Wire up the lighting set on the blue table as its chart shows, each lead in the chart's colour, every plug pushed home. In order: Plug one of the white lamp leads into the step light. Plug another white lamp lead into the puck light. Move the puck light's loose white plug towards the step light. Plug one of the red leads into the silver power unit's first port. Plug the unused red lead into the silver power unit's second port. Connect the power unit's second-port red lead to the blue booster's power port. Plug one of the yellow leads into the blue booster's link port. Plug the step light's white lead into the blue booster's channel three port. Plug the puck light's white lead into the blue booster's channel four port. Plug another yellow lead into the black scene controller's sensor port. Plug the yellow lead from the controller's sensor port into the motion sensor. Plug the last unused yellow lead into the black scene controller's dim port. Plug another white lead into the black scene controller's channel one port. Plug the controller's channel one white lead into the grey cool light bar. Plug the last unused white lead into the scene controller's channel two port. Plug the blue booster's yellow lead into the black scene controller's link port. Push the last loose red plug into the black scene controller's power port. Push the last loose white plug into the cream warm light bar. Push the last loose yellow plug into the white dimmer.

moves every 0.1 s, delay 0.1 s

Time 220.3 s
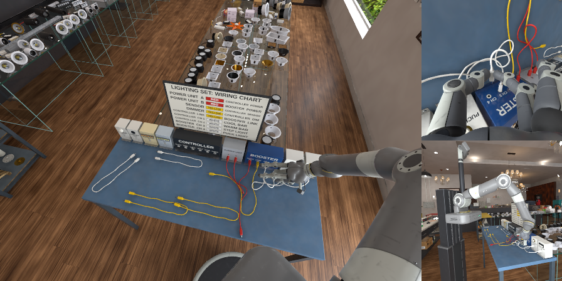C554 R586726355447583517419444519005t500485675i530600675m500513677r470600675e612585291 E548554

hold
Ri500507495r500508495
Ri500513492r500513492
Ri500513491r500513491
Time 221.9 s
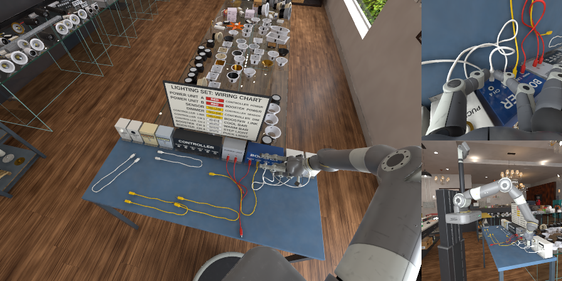C554 R588728367447582520421443524005t500485675i530624658m500513677r470625657e610592296 E548554

R502500507
R501500504
R501500503501500500500
R501500503
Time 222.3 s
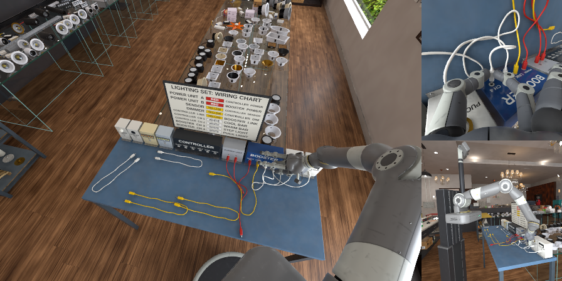C554 R589728369447582521421443524005t500485675i530624658m500513677r470625657e609593297 E548554

R501500504
R501499505501500500500
hold
hold
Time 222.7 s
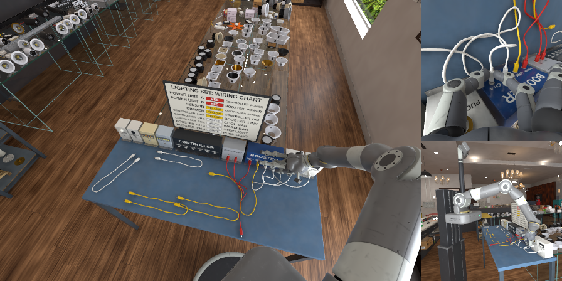C554 R589728370447582522421443524005t500485675i530624658m500513677r470625657e609594297 E548554

R501500505
R502500507e502503499
R502499508502501499500
R503499509
